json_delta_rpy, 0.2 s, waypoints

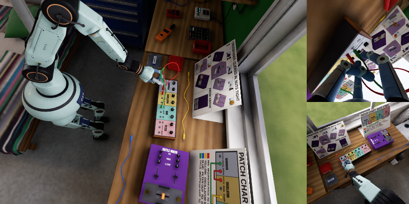R 584 -30 977, 80 -19 -57, 58 3 81, 25, tips 0 28 103, 15 9 146, -14 9 146. Base. Camera 434 -517 1759, 10 42 -90, 99 -10 6

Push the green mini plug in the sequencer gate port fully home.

{"arm": {"position": {"x": 1.4, "y": 0.5, "z": -1.2}, "rotation": {"roll": 4.7, "pitch": -5.4, "yaw": -3.2}, "thumb": {"thumb_x": 0.0, "thumb_y": -0.1, "thumb_z": 0.0}, "index": {"index_x": -0.4, "index_y": 1.0, "index_z": -0.2}, "middle": {"middle_x": -0.7, "middle_y": -0.7, "middle_z": -0.1}}}
